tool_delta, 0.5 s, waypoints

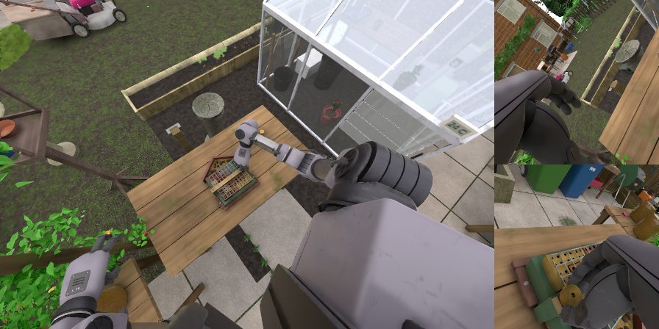R -9 836 323, 0 100 1, -30 1 -95, 24, tips 14 25 125, 22 64 126, 5 63 126, -11 40 66, -27 38 59. L -377 532 -71, -29 94 18, 18 24 -95, 72, tips 15 -4 124, 24 -90 126, 5 -90 125, -11 -40 66, -27 -38 59. Base. Head -60 69. Camera 954, 0 93 36, 100 0 0

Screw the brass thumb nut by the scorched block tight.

R501500500500500623484t503517495i499490497m500493496r500500495l500500495 L500500500500500500499t500500500i500500500m500500500r500500500l500500500
